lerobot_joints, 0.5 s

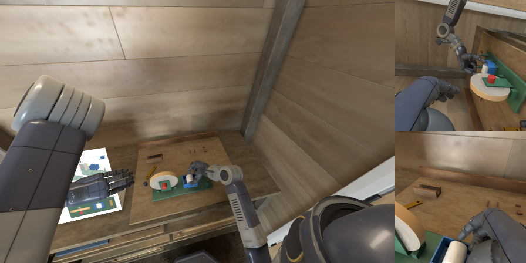R joints 48 -2 -49 109 28 -67 12, 450 -67 918, 1 58 -82, 100 0 1, 29, tips 15 16 124, 15 77 126, 7 44 73, -10 41 63, -22 39 58. L joints -8 112 126 116 102 109 -33, 409 213 1055, 66 -25 -71, 17 97 -19, 96, tips 15 12 123, 21 -106 124, 4 -106 125, -13 -107 122, -28 -104 102. Torso joints 644. Base. Camera 115 -19 1513, 73 -18 -66, -23 -97 0
{"right_j1.pos": 47.6, "right_j2.pos": -1.6, "right_j3.pos": -49.3, "right_j4.pos": 109.3, "right_j5.pos": 27.6, "right_j6.pos": -67.3, "right_j7.pos": 12.2, "right_grip.pos": 31, "right_thumb_x.pos": 15.4, "right_thumb_y.pos": 15.9, "right_thumb_z.pos": 124.4, "right_index_x.pos": 15.1, "right_index_y.pos": 76.9, "right_index_z.pos": 125.6, "right_middle_x.pos": 6.7, "right_middle_y.pos": 43.6, "right_middle_z.pos": 73.2, "right_ring_x.pos": -9.9, "right_ring_y.pos": 41.2, "right_ring_z.pos": 63.5, "right_little_x.pos": -21.6, "right_little_y.pos": 39.5, "right_little_z.pos": 57.7, "left_j1.pos": -8.4, "left_j2.pos": 112.5, "left_j3.pos": 126.0, "left_j4.pos": 115.8, "left_j5.pos": 102.1, "left_j6.pos": 109.3, "left_j7.pos": -33.0, "left_grip.pos": 100, "left_thumb_x.pos": 15.0, "left_thumb_y.pos": 12.0, "left_thumb_z.pos": 123.1, "left_index_x.pos": 21.1, "left_index_y.pos": -105.7, "left_index_z.pos": 124.2, "left_middle_x.pos": 4.0, "left_middle_y.pos": -106.2, "left_middle_z.pos": 125.3, "left_ring_x.pos": -12.6, "left_ring_y.pos": -106.9, "left_ring_z.pos": 121.5, "left_little_x.pos": -28.1, "left_little_y.pos": -104.4, "left_little_z.pos": 102.2, "t1.pos": 644.2, "forward.pos": 0.0, "left.pos": 0.0, "turn_left.pos": 0.0}

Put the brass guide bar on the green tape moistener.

{"right_j1.pos": 47.1, "right_j2.pos": 0.0, "right_j3.pos": -49.6, "right_j4.pos": 111.1, "right_j5.pos": 27.5, "right_j6.pos": -69.3, "right_j7.pos": 14.7, "right_grip.pos": 31, "right_thumb_x.pos": 15.2, "right_thumb_y.pos": 16.0, "right_thumb_z.pos": 124.4, "right_index_x.pos": 14.6, "right_index_y.pos": 77.5, "right_index_z.pos": 125.6, "right_middle_x.pos": 6.2, "right_middle_y.pos": 43.7, "right_middle_z.pos": 73.9, "right_ring_x.pos": -9.9, "right_ring_y.pos": 40.0, "right_ring_z.pos": 65.9, "right_little_x.pos": -21.2, "right_little_y.pos": 39.0, "right_little_z.pos": 59.2, "left_j1.pos": -8.4, "left_j2.pos": 112.5, "left_j3.pos": 126.0, "left_j4.pos": 115.8, "left_j5.pos": 102.1, "left_j6.pos": 109.3, "left_j7.pos": -33.1, "left_grip.pos": 100, "left_thumb_x.pos": 15.0, "left_thumb_y.pos": 12.0, "left_thumb_z.pos": 123.1, "left_index_x.pos": 21.1, "left_index_y.pos": -105.7, "left_index_z.pos": 124.2, "left_middle_x.pos": 3.9, "left_middle_y.pos": -106.2, "left_middle_z.pos": 125.3, "left_ring_x.pos": -12.6, "left_ring_y.pos": -106.9, "left_ring_z.pos": 121.5, "left_little_x.pos": -28.1, "left_little_y.pos": -104.4, "left_little_z.pos": 102.2, "t1.pos": 644.2, "forward.pos": -0.2, "left.pos": -0.1, "turn_left.pos": 0.0}
